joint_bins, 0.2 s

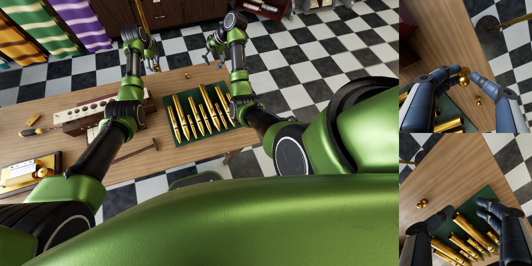R joints 10 37 78 37 -96 123, 693 -268 122, -1 0 -100, -55 -84 0, 39, tips 0 -29 145, 12 27 147, -12 27 147. L joints -13 50 51 14 -63 158, 781 33 103, 0 0 -100, 84 -54 0, 16, tips 0 17 144, 12 -16 146, -12 -17 146. Torso joints 551. Base. Head -16 68. Camera 90 -17 751, 35 -10 -93, -28 -96 0

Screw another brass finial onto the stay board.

115 133 113 123 143 132 81 128 128 128 128 128 128 128 128 128 128 128 128 128 128 128 3 128 128 128 128 128 128 128 128 128 128 128 128 128 128 128
